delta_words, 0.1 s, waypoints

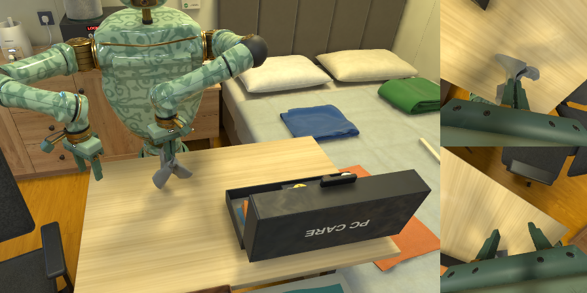R -373 633 737, 0 100 0, -84 1 54, 60. L -158 659 848, -1 100 -1, -84 -1 -54, 4. Base. Camera 811, 0 59 81, 100 0 0

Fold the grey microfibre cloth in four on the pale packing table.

R right 0 L right 13 up 11 away 1 ccw 8 close 4 B500500500
